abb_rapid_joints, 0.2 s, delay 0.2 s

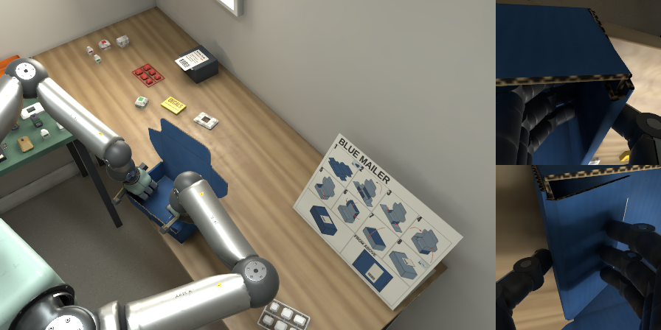R joints 85 35 -91 112 -69 -14 73, 513 -53 67, 21 27 -94, -4 96 27, 40, tips 0 -31 145, 23 32 146, 0 26 147, -23 27 147. L joints 106 20 -126 114 -68 -16 91, 513 152 31, 31 18 -93, -2 98 19, 3, tips 0 13 144, 23 -9 145, 0 -8 145, -23 -8 145. Torso joints 689. Base. Camera 113 -603 1200, 47 37 -80, 63 -78 0
T_ROB_R: MoveAbsJ [84.7,34.9,-91.4,112.1,-68.8,-13.8,73.5], vmax, fine, tool0;
T_ROB_R: g_MoveTo 40.0;
T_ROB_R: Set_thumb [0.0,-31.2,144.7];
T_ROB_R: Set_index [23.0,31.7,146.2];
T_ROB_R: Set_middle [0.0,26.4,146.5];
T_ROB_R: Set_ring [-23.0,26.8,146.6];
T_ROB_L: MoveAbsJ [106.0,19.6,-125.7,113.7,-67.7,-15.6,90.8], vmax, fine, tool0;
T_ROB_L: g_MoveTo 3.4;
T_ROB_L: Set_thumb [0.0,13.0,144.0];
T_ROB_L: Set_index [23.0,-8.8,144.7];
T_ROB_L: Set_middle [0.0,-8.0,144.7];
T_ROB_L: Set_ring [-23.0,-8.0,145.4];
Set_torso [688.6];
Set_base [0.0,0.0,0.0];

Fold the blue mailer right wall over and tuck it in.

T_ROB_R: MoveAbsJ [95.2,16.6,-107.8,108.7,-76.8,-18.1,93.2], vmax, fine, tool0;
T_ROB_R: g_MoveTo 21.1;
T_ROB_R: Set_thumb [0.0,-23.0,143.5];
T_ROB_R: Set_index [23.0,26.0,146.2];
T_ROB_R: Set_middle [0.0,23.9,146.5];
T_ROB_R: Set_ring [-23.0,23.8,146.0];
T_ROB_L: MoveAbsJ [106.7,30.9,-126.2,117.5,-56.3,-16.8,79.5], vmax, fine, tool0;
T_ROB_L: g_MoveTo 0.0;
T_ROB_L: Set_thumb [0.0,-19.9,121.8];
T_ROB_L: Set_index [23.0,0.3,140.7];
T_ROB_L: Set_middle [0.0,6.1,137.7];
T_ROB_L: Set_ring [-23.0,1.1,142.4];
Set_torso [687.7];
Set_base [0.0,-0.1,0.0];
